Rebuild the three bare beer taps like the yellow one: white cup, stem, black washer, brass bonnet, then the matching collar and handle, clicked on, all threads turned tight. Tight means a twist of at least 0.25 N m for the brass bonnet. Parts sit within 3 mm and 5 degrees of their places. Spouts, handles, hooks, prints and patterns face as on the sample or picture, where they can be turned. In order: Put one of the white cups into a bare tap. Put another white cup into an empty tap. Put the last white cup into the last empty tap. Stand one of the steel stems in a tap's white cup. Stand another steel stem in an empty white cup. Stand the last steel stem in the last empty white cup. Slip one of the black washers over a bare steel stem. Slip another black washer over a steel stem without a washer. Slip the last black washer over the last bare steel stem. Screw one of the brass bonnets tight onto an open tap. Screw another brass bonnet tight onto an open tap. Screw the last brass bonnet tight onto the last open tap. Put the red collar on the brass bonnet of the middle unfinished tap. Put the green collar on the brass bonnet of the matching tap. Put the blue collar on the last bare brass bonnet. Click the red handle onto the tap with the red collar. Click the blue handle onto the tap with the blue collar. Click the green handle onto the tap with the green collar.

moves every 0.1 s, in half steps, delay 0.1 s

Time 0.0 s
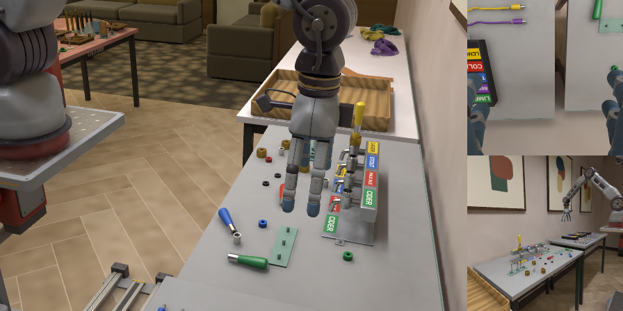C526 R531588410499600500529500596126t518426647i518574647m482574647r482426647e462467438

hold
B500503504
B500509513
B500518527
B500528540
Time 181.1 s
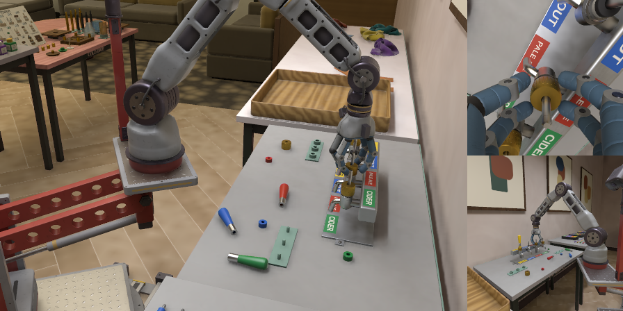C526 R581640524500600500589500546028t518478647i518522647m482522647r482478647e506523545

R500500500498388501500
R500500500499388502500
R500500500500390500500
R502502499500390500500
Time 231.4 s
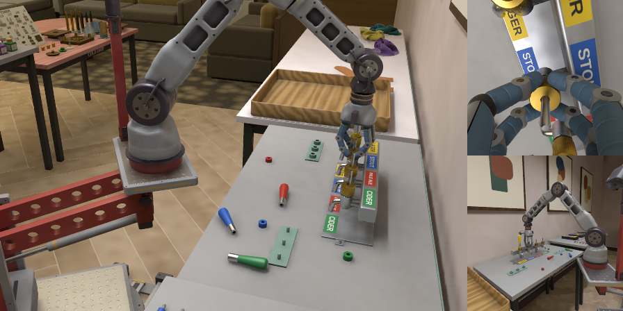C526 R588640548500600500580500439004t519491645i518510646m482511645r482489645e510525556

R500498500502610499500
R500498500500612500500
R500498500500612500500
R500498500500610500500
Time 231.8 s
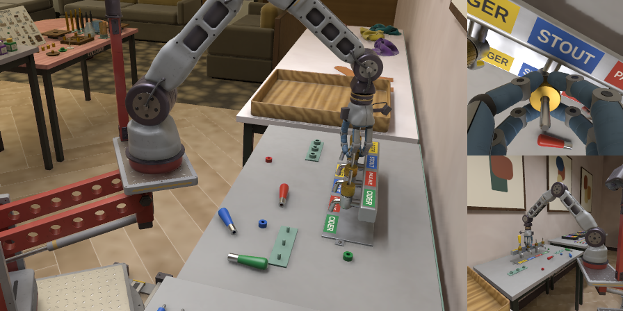C526 R588641548500600500498500400003t519491645i518510646m482511645r482489645e510525556

R500498500500610500500i501480490m501484493r501519491
R500498500500612500500
R500498500499612498500
R500498500499610498500i501480490m501483492r501519491
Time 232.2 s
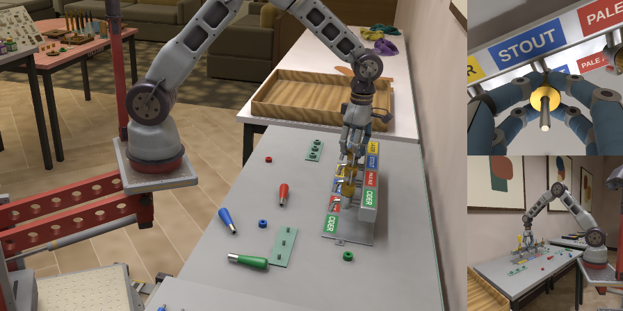C526 R588641548500600500424500435003t519491645i518510646m482511645r482489645e510525556

R500498500502602499500t498512494i501480490m501483492r501519491
R500498500502564499500i501480490m501483492r501519491
R500498500500524500500i501480490m501483493r501519491
Rt499508497i501486494m501490496r501513495
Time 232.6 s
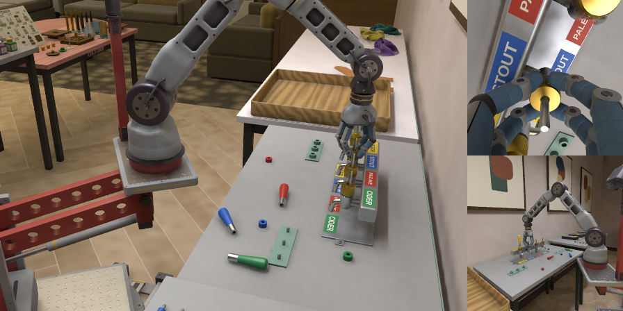C526 R588641548500600500401500488004t519491645i518510646m482511645r482489646e510525555

Ri501486494m501490496r501513495
Ri501486494m502490496r501514494
Ri502485493m502490495r502515493
Rt499504498i501492497m501495498r501508497
R500498500500498500500t500500499i500499500m500499500r500500501
R500498500500496500500t500499500i500501500m500501500r500499500
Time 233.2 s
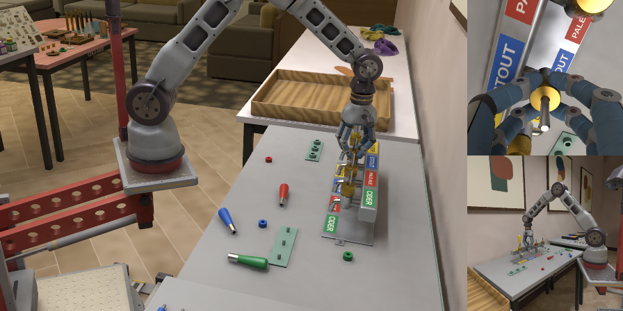C526 R588640548500600500401500488006t519490646i518512646m482512646r482488646e510525556

hold
Rt500499500i500500499r500499499
Ri500501500m500501500
Rt499494500i500505500m500505500r500495500
Rt499489500i500509500m500511500r500490500
R500500500500476500500t499488500i500510500m500512500r500489500
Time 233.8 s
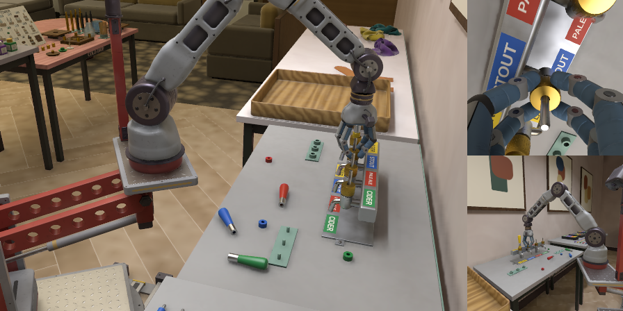C526 R588640548500600500401500487014t519485646i518515646m482515646r482485646e510524556

R500500500500434500500t500494500i500507500m500508500r500493500
R500500500498404501500i500502500m500501500r500499500
R500500500498394501500t500502500m500498500
R500502500500392500500m500497500
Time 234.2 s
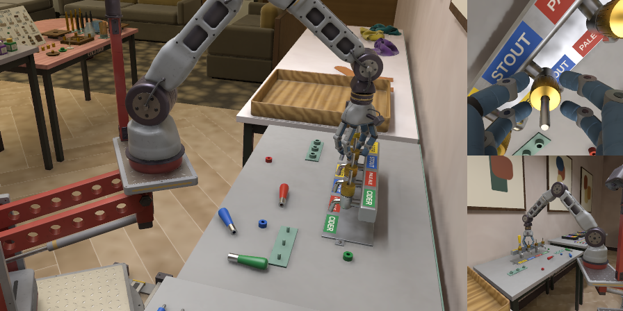C526 R588640548500600499421500439030t519477646i518523646m482524646r482477646e510524556

R500502500500390500500m500498501
R500500500500390500500m500499501
R500500500500392500500
R500500500500392500500
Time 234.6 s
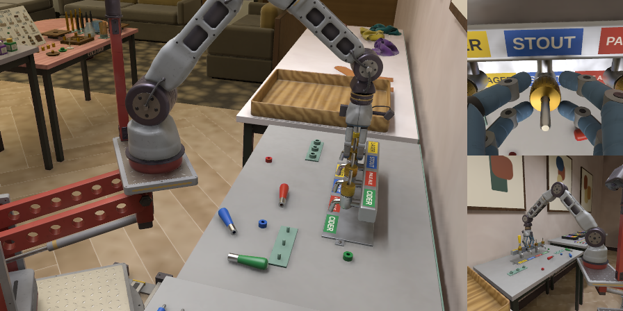C526 R588640548500600500491500400028t519479646i518522646m482522647r482478646e510525555

R500500500500390500500t500500501
R500500500500390500500
R500500500500392500500
R500500500498392499500
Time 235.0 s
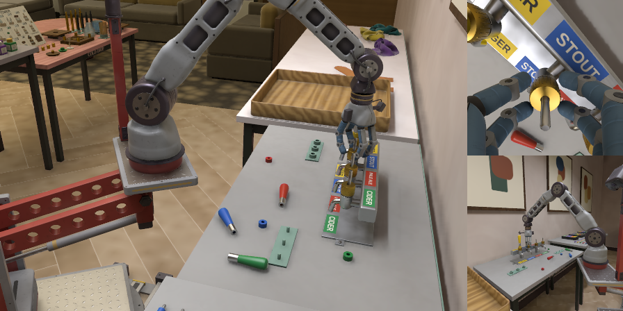C526 R588640548500600500559500420028t519478647i518522646m482522647r482478646e510525555

R500500500498390499500
R500500500500390500500
R500500500501390502500
R500500500500390500500
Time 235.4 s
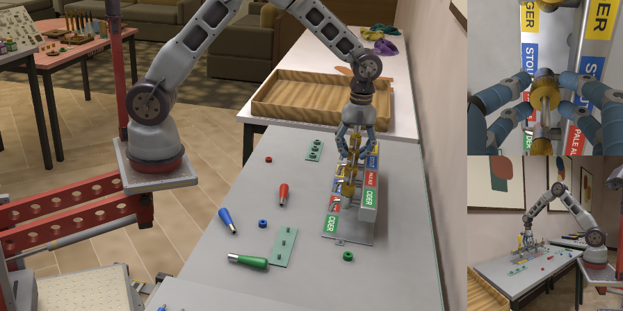C526 R588640548500600500600500499028t519479647i518522646m482522647r482478646e510525555

R500500500498392501500
R500500500498416501500
R500500500500458500500
hold
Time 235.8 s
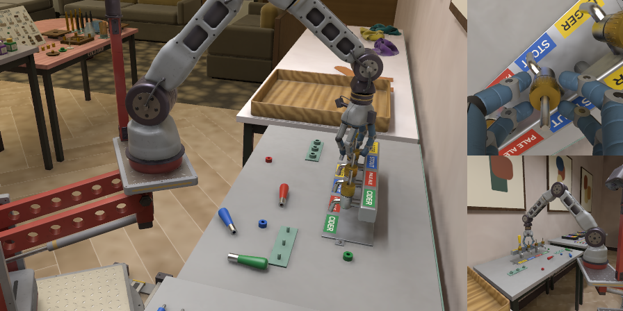C526 R588640548500600500578500563028t519479647i518522646m482522647r482478646e510525555

hold
hold
R500500500500502500500t500504500i500497501m500496500r500502501
R500500500500504500500t500506500i500496501m500495500r500504501
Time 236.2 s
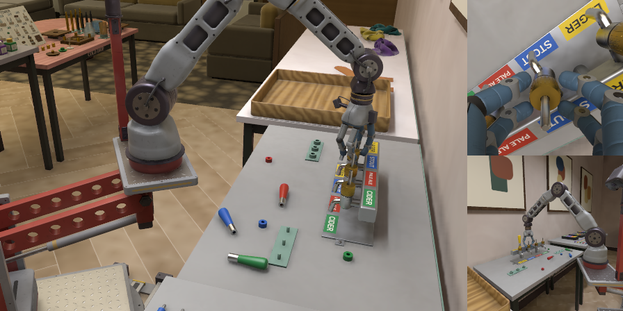C526 R588640548500600500577500564027t519479647i518522646m482521647r482478646e510525555

Rt500506500i500495500m500495500r500504500
Rt500506500i500494500m500495500r500506500
Rt500506500i500494500m500495500r500506500
Rt500506500i500494500m500495500r500505500
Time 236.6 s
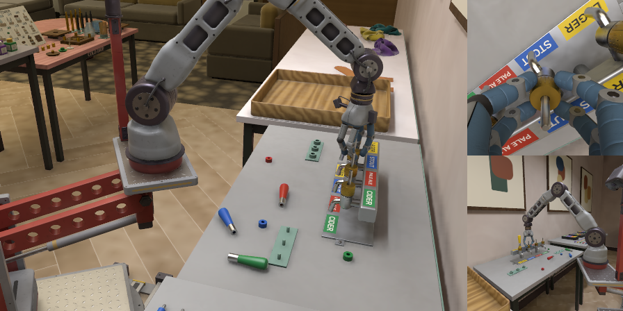C526 R588640548500600500578500563014t519486647i518516647m482515647r482484647e510525555

Ri500494500m500494500r500506500
R502500499500506500500t500505498i500493498m500494498r500506498
R502500499500542500500t500513494i500483492m500483492r500517492
R500500500500580500500t499514493i500482491m500482491r500518491
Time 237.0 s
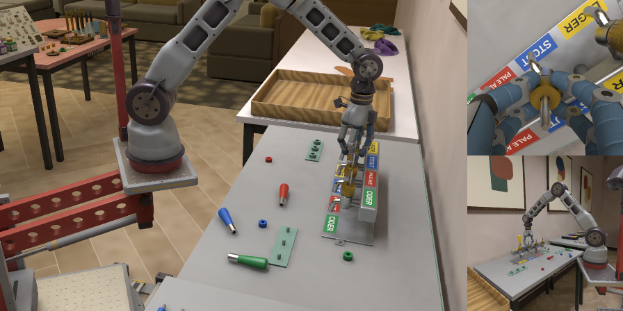C526 R588640548500600500586500552007t519489647i518512647m482512646r482488646e510525555

R500500500500598500500m500484492
R500498500502602499500t499513494i500483492m500484493r500516493
R500498500502602499500t499516492i500478489m500479490r500521490
R500498500500604500500t499519490i500474486m500475487r500525487
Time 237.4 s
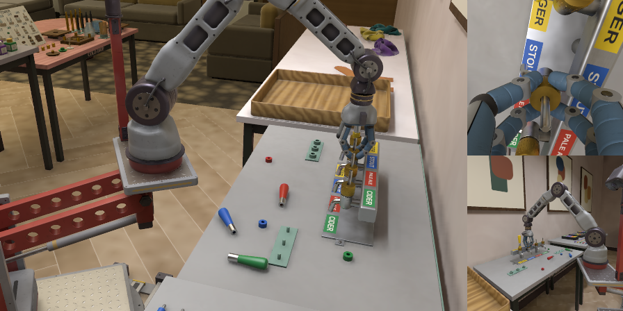C526 R588641548500600501598500479004t519491646i518511646m482510646r482489646e510525555

R500498500500604500500t499519490i500473485r500526486
R500498500500602500500i500474486r500525487
R500498500500602500500t498517492i500475487m500476488r500524488
R500498500502604499500t498516492i500476487m500477488r500523488
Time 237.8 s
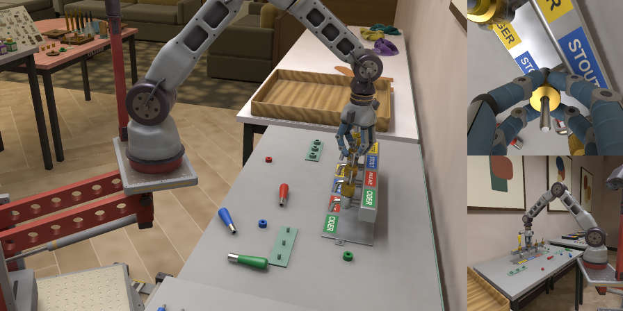C526 R588641548500600500563500422002t520492646i518510646m482510645r482490645e510525555

R500498500502604499500t498510495i500484492m500485493r500516493
R502498499500604500500t498510496i500485493m500486494r500514494
R502498499500604500500
R501498502499602498500t498512494i500483492m500483492r500517492
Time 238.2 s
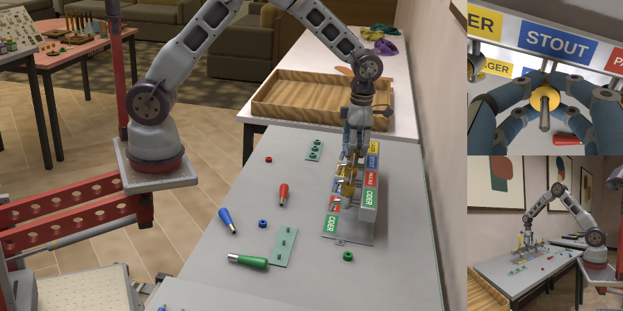C526 R588641548500600500480500402004t520491647i518510646m482511646r482490646e510525555

R502498499499590498500t498514493i501482491m501481491r501518492
R502498499500580500500m501482491r501517492
R502498499500576500500m501482492r501516493
R502498499500570500500t499513494i501482492m501483492r501515493
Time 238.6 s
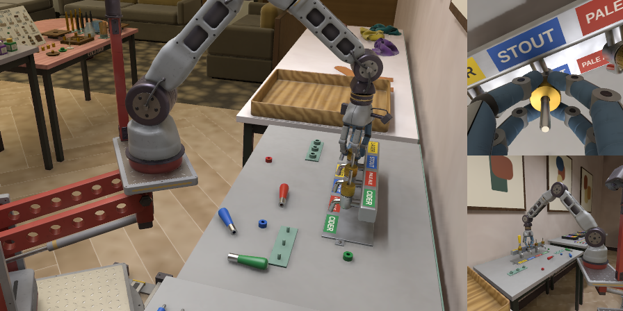C526 R588641548500600500428499430004t519491646i518511646m482511646r482491646e510525556

R500498500502546499500
R500498500499522498500
Ri501484492m501483492r501514493
R502498499500512500500t498512495i501484493m501484493r501513494
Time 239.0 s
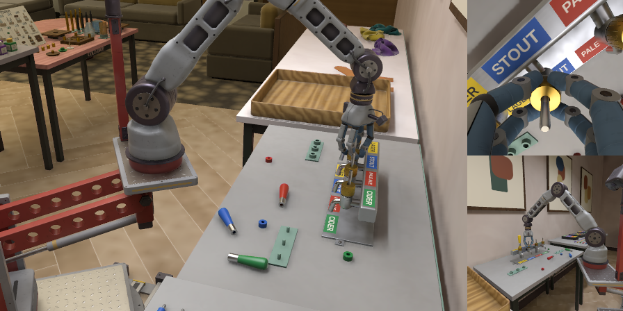C526 R588641548500600499418500442004t520491647i518511646m482511646r482491646e510525556

Ri501484493m501484493r501513494
Rt499509496i501488495m501488495r501510496
R500498500502506499500t500503499i500496499m500496499r500503499
R500498500502502499500t500500499i500501500m500501500r500499500
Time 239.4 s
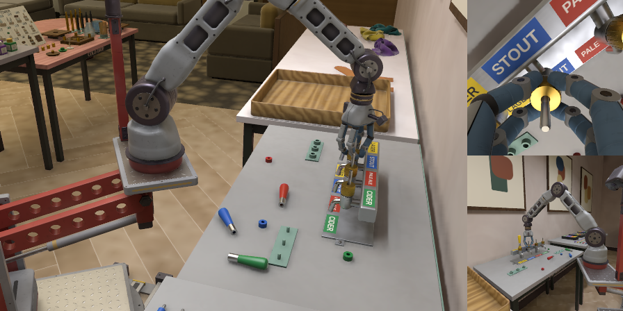C526 R588641548500600500419500441004t520490647i518511646m482512646r482491646e510525556

R502498499500504500500t500499500
Ri500501500r500499500
R500500500t500499500m500500499
Rt500497500i500503500m500502500r500496500
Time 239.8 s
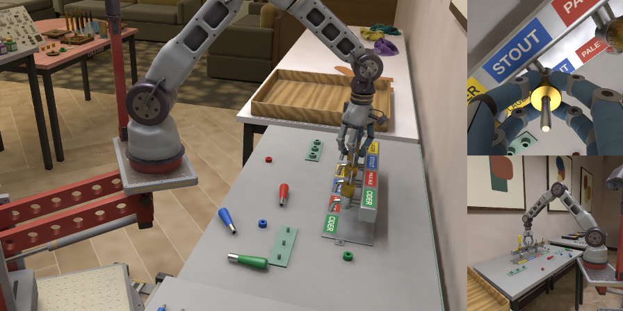C526 R588641548500600500419500442007t520489647i518512647m482514647r482490646e510525556

Rt499492500i500508500m500506500r500491500
Rt499487499i500513499m500511500r500486500
Rt499488499i500517499m500516499r500482499
R498496501t499489500i500514500m500513500r500486500
